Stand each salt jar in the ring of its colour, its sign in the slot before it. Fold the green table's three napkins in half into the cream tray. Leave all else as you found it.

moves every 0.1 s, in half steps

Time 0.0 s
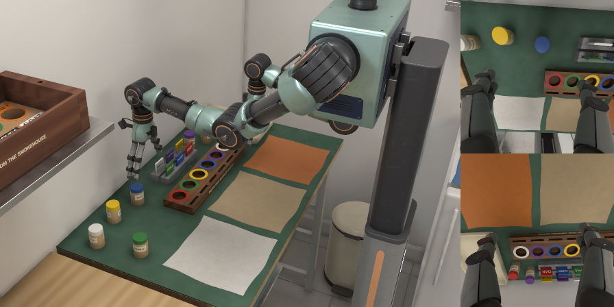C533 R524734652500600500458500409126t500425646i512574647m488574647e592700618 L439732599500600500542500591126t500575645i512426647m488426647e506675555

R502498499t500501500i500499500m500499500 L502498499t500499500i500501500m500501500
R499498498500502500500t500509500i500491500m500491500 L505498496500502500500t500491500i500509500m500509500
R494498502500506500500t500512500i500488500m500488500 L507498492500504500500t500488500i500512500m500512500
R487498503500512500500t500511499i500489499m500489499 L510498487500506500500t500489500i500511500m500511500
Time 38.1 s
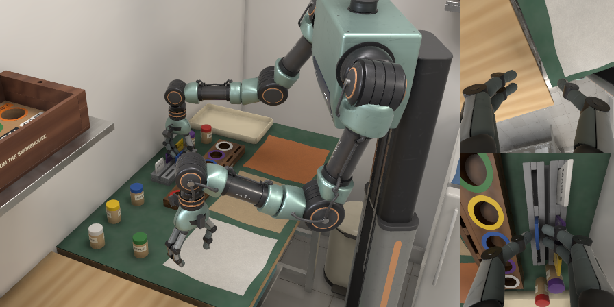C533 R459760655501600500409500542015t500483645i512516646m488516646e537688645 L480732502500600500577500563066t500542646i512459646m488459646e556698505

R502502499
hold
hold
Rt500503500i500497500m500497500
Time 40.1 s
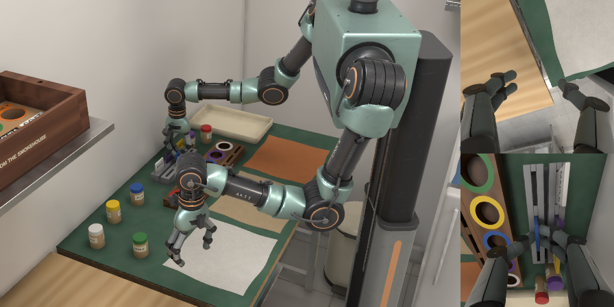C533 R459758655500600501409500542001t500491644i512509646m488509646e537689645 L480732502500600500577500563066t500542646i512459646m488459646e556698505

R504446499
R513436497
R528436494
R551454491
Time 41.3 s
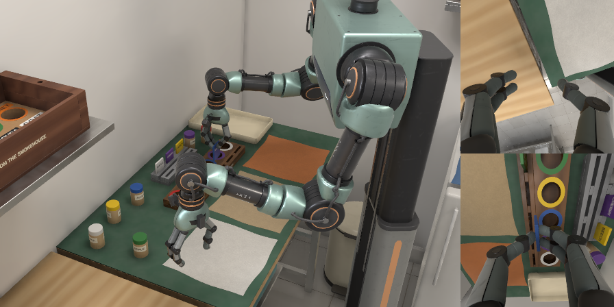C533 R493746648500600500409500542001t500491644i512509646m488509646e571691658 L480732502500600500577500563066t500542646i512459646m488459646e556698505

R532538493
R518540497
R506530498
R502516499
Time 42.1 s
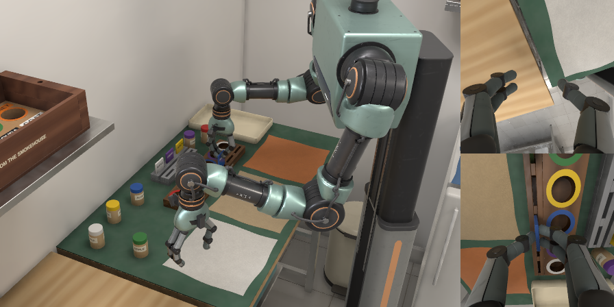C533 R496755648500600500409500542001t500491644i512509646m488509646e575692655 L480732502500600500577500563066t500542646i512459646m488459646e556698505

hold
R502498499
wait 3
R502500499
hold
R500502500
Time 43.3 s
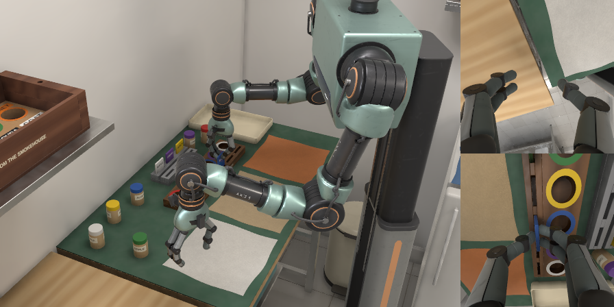C533 R495756648500600500409500542001t500491644i512509646m488509646e575692655 L480732502500600500577500563066t500542646i512459646m488459646e556698505

R502502499
R503502500
R503504500
R503508500
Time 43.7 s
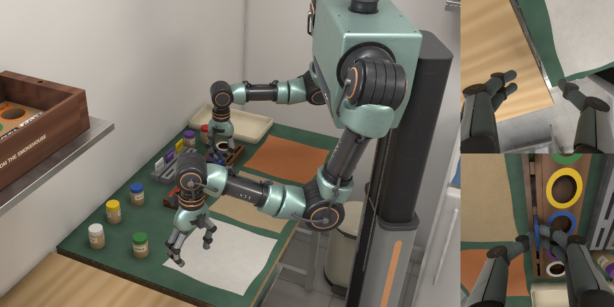C533 R495757648500600500409500542001t500491644i512509646m488509646e575693654 L480732502500600500577500563066t500542646i512459646m488459646e556698505

R502508499
R502508499
R502508499
R502506499
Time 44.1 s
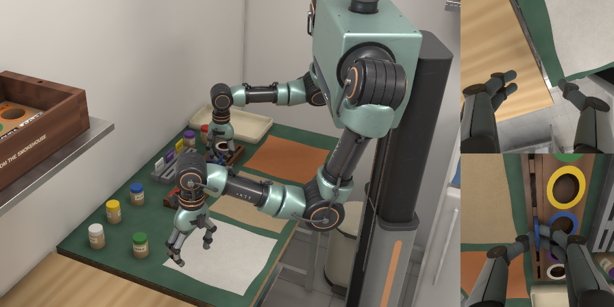C533 R495759648500600500409500542001t500491644i512509646m488509646e575693653 L480732502500600500577500563066t500542646i512459646m488459646e556698505

R502504499
R502504499
R502504499
R502504499
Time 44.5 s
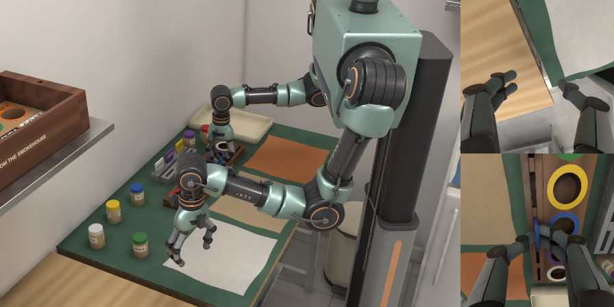C533 R495760648500600500409500542001t500491644i512509646m488509646e574693653 L480732502500600500577500563066t500542646i512459646m488459646e556698505

R502502499
R502502499
R502498499
hold
hold
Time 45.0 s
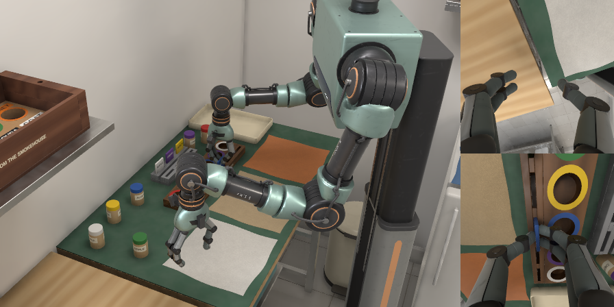C533 R495761648500600500409500542001t500491644i512509646m488509646e574694652 L480733502500600500577500563066t500542646i512459646m488459646e556698505

hold
hold
hold
R503498500t500506498i500495498m500495498
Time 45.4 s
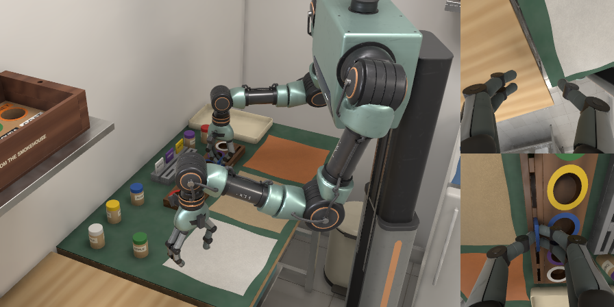C533 R495761648500600500409500542001t500491644i512509646m488509646e574693652 L480732502500600500577500563066t500542646i512459646m488459646e556698505

Rt500501500i500499500m500499500
Rt500499500i500501500m500501500
Rt500498500i500503500m500503500
Rt500497500i500504500m500504500
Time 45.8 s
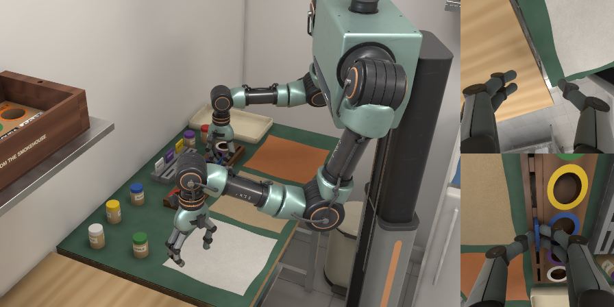C533 R495761648500600500409500542005t500488645i512511646m488511646e574693653 L480732502500600500577500563066t500542646i512459646m488459646e556698505

Rt500497500
Rt500497500i500503500
Rt500497500i500502500m500502500
Ri500502500
Rt500498500m500502500
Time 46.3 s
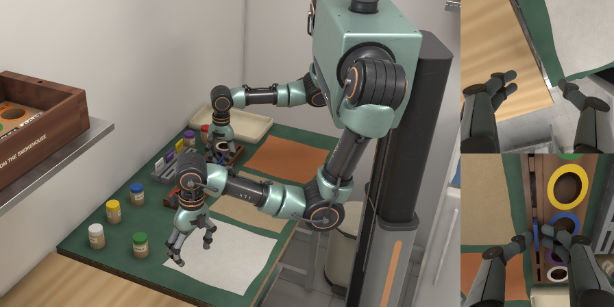C533 R495761648500600500409500542014t500484645i512515646m488515646e575693653 L480732502500600500577500563066t500542646i512459646m488459646e556698505

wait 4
R502496499
R502490499
R502482499
R503472500
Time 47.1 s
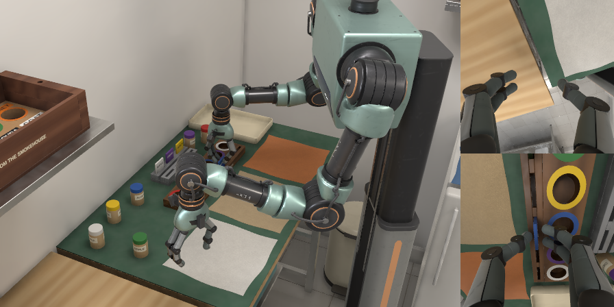C533 R495760648500600500409500542015t500483645i512515646m488516646e575693653 L480732502500600500577500563066t500542646i512459646m488459646e556698505

R503470500
R502474499
R503484498
hold
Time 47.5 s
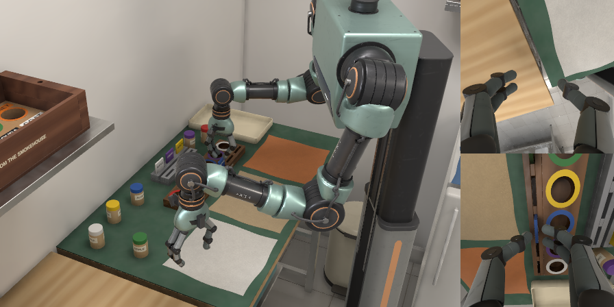C533 R495755648500600500409500542015t500483645i512515646m488516646e575692655 L480732502500600500577500563066t500542646i512459646m488459646e556698505

hold
hold
R492496499
R482494499
R466490496
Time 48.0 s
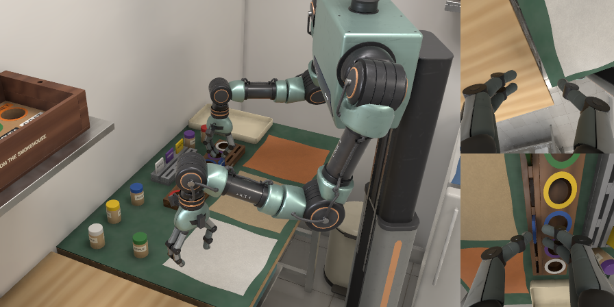C533 R493754648500600500409500542015t500483645i512515646m488516646e573693655 L480732502500600500577500563066t500542646i512459646m488459646e556698505

R455488494
R441486495
R432486494
R428486492
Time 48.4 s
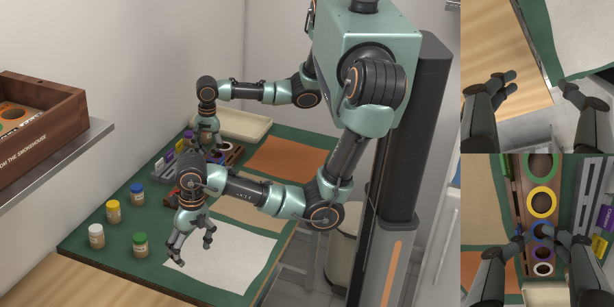C533 R482752647500600500409500542015t500483645i512515646m488516646e562694650 L480732502500600500577500563066t500542646i512459646m488459646e556698505

R428486492
R430488494
R428490492
R430494494
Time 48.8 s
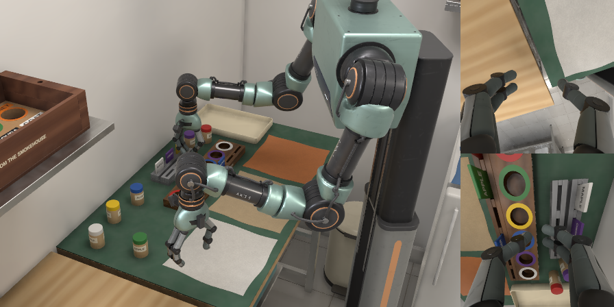C533 R467750646500600500409500542015t500483645i512515646m488516646e546693644 L480732502500600500577500563066t500542646i512459646m488459646e556698505

R430496494
R428498495
R427502493
R431510492
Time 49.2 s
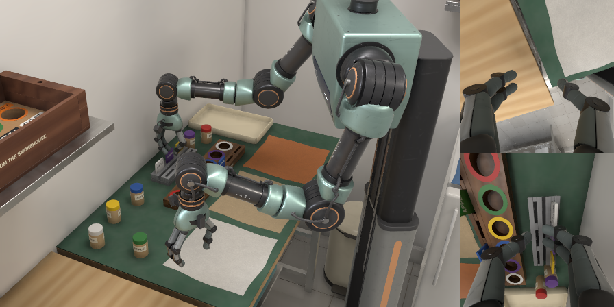C533 R451750645500600500409500542015t500483645i512515646m488516646e531687639 L480732502500600500577500563066t500542646i512459646m488459646e556698505

R441520492
R462532496
R485540497
R501538502
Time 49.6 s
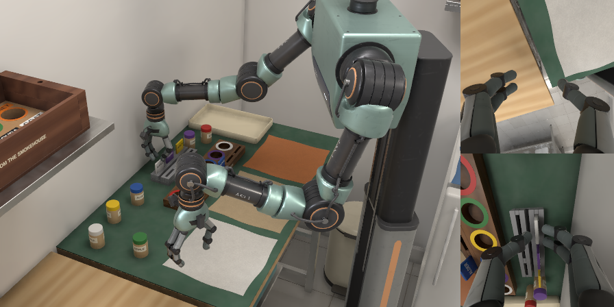C533 R442757644501600500409501542015t500483645i512516646m488516646e520680635 L480733502500600500577500563066t500542646i512459646m488459646e556698505

R504526502
R503512500
hold
hold
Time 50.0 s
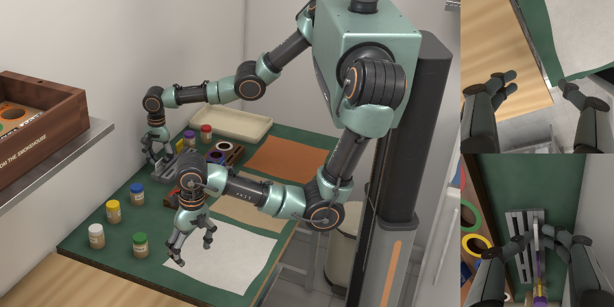C533 R442760644500600500409500542015t500483645i512516646m488516646e519679634 L480732502500600500577500563066t500542646i512459646m488459646e556698505

hold
Rt500504500i500496500m500496500
hold
Rt500504500i500496500
Rt500504500i500495500m500496500
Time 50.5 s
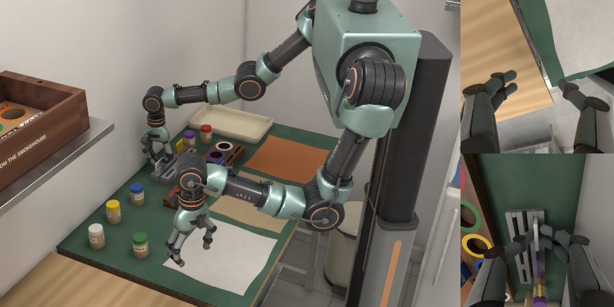C533 R442760644500600500409500542008t500487645i512512646m488512646e519679634 L480732502500600500577500563066t500542646i512459646m488459646e556698505

Rt500504500m500496500
Rt500504500i500495500m500496500
Rt500499500i500499500m500499500
Rt500504498i500497498m500497499
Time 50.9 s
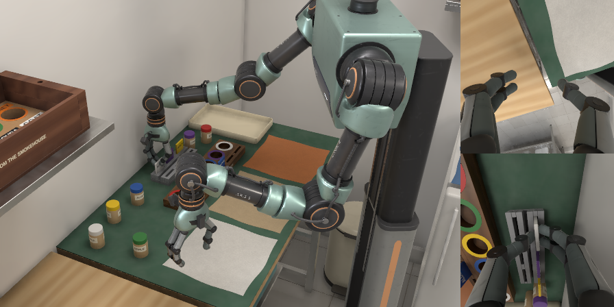C533 R442760644500600500409500542004t500489646i512509647m488510647e519679634 L480732502500600500577500563066t500542646i512459646m488459646e556698505

Rt500510495i500493496m500494497
Rt500513494i500491496m500491496
hold
hold
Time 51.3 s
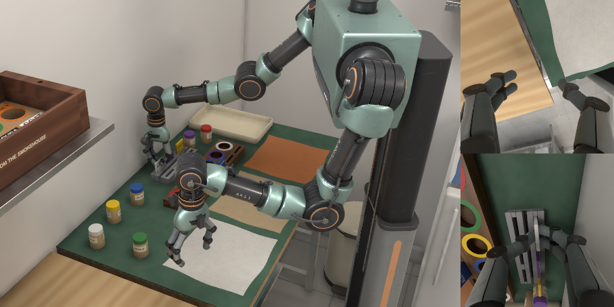C533 R442760644500600500409500542001t500490645i512508646m488509646e519679634 L480732502500600500577500563066t500542646i512459646m488459646e556698505

R504488499
R504476499
R503460500
R504448499
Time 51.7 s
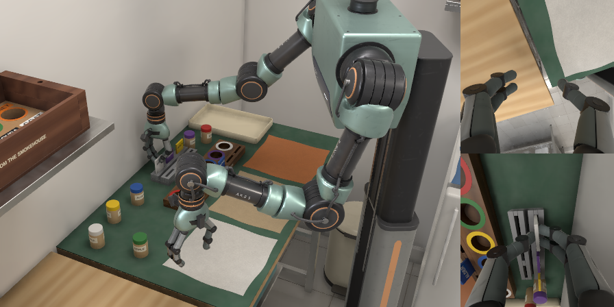C533 R442756644500600500409500542001t500490645i512509646m488509646e520681635 L480732502500600500577500563066t500542646i512459646m488459646e556698505

R511438504
R524434512
R544452522
R560474529
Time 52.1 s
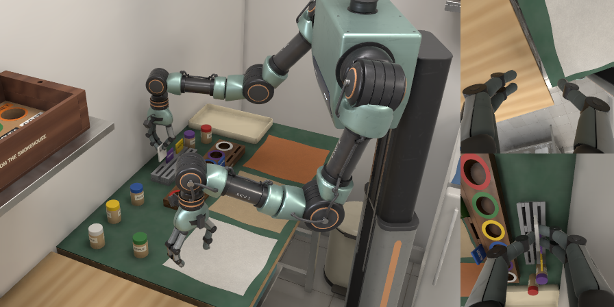C533 R447745646500600500409500542001t500491645i512508646m488509646e527685639 L480733502500600500577500563066t500542646i512459646m488459646e556698505

R570492535
R571498536
R570500535
R570498535
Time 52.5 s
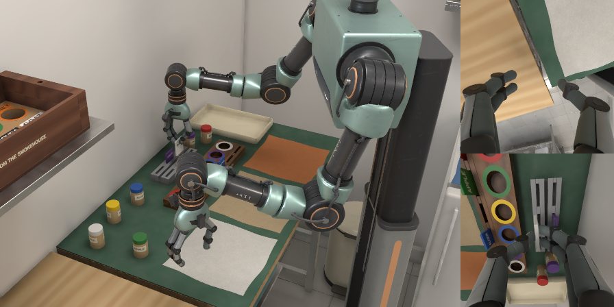C533 R461744653500600500409500542001t500491645i512508646m488509646e541689649 L480732502500600500577500563066t500542646i512459646m488459646e556698505

R568498533
R570498535
R571500536
R571500536
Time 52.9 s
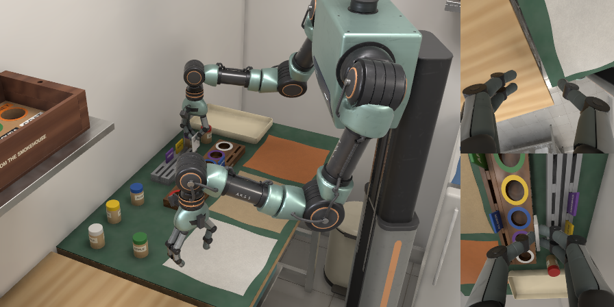C533 R473744659500600500409500542001t500491645i512508646m488509646e555688660 L480733502500600500577500563066t500542646i512459646m488459646e556698505

R571500536
R570498535500502500500
R571498536
R571498536
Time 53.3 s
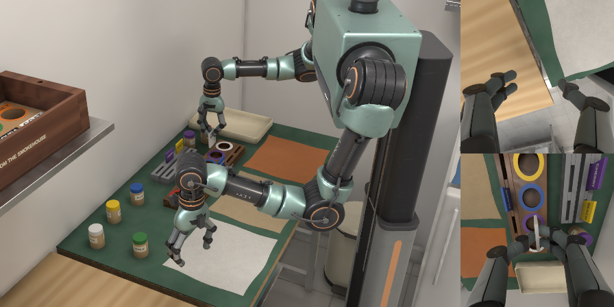C533 R489744668500600500410500543001t500491645i512508646m488509646e568680674 L480732502500600500577500563066t500542646i512459646m488459646e556698505

R571498536
R568500533
R568506533
R566512530
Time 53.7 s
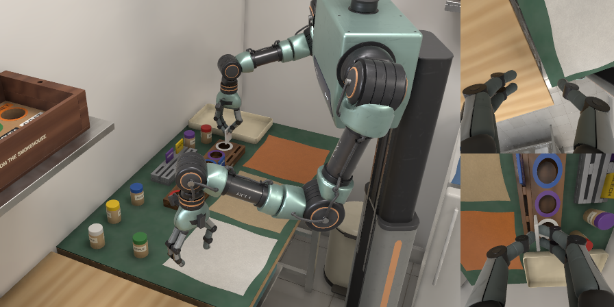C533 R503745675500600500410500543001t500491645i512508646m488509646e578663688 L480732502500600500577500563066t500542646i512459646m488459646e556698505

R549526521
R530538512
R514538505
R503526500
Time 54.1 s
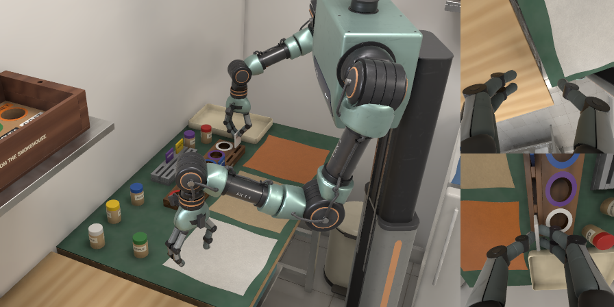C533 R510751678500600500410500543001t500491645i512508646m488509646e582660689 L480732502500600500577500563066t500542646i512459646m488459646e556698505

R502516499
R502508499
R503502498
R503500498
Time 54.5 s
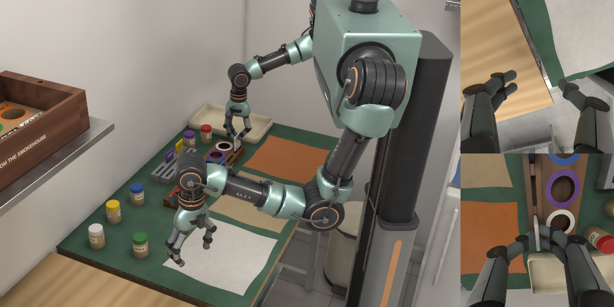C533 R510755678500600500410500543001t500491645i512508646m488509646e582664687 L480732502500600500577500563066t500542646i512459646m488459646e556698505

hold
hold
R502498499
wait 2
R500498500
hold
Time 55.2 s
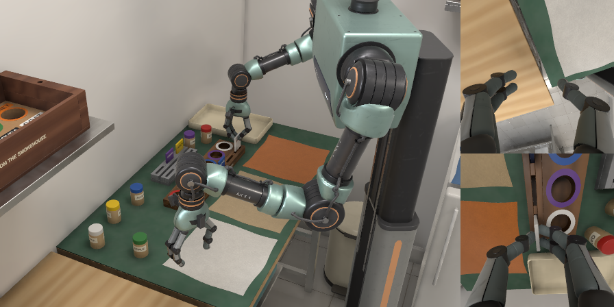C533 R510755679500600500410500543001t500491645i512508646m488509646e582664687 L480732502500600500577500563066t500542646i512459646m488459646e556698505

R500500500
hold
R502502499
R503502498
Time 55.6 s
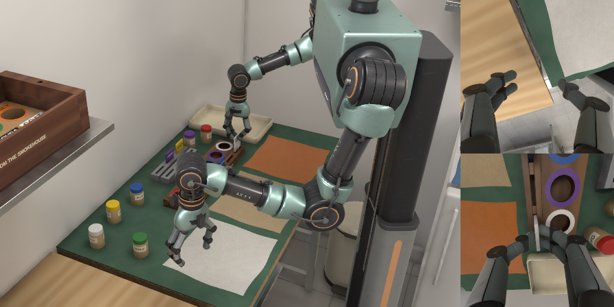C533 R510755679500600500410500543001t500491645i512508646m488509646e582665686 L480732502500600500577500563066t500542646i512459646m488459646e556698505

R503502498
R502502499
R502502499
R502502499
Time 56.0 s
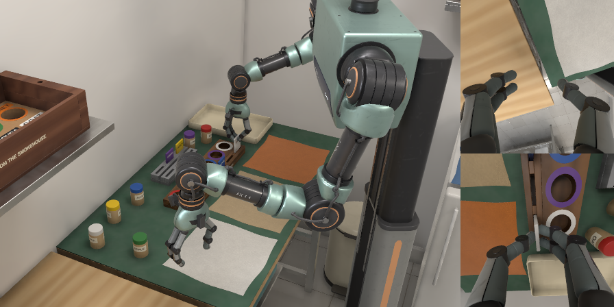C533 R510756679500600500410500543001t500491645i512508646m488509646e583666685 L480732502500600500577500563066t500542646i512459646m488459646e556698505

R502504499
R502506499
R503508498
R503508498
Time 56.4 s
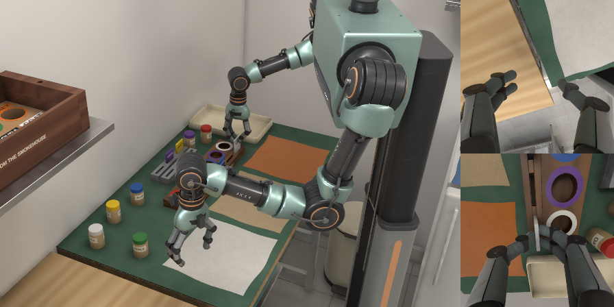C533 R510758679500600500410500543001t500491645i512509646m488509646e583668684 L480732502500600500577500563066t500542646i512459646m488459646e556698505

R502508499
R502506499
R502504499
R502504499
